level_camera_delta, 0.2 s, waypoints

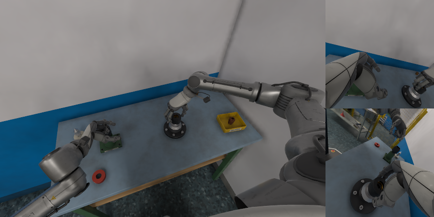R 73 630 501, 1 100 2, -94 1 -35, 58, tips 13 14 134, 25 88 136, 7 87 136, -11 43 71. L -199 537 356, 70 59 41, 50 0 -86, 37, tips 13 -14 134, 17 -87 135, 7 -47 80, -11 -43 71. Base. Head -20 48. Camera 738, 0 75 67, 100 0 0

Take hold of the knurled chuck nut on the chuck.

R498498499498442500501t500499500i500500500m500500500r500500500 L500500500500500500501t500500500i500500500m500500500r500500500 B500500500
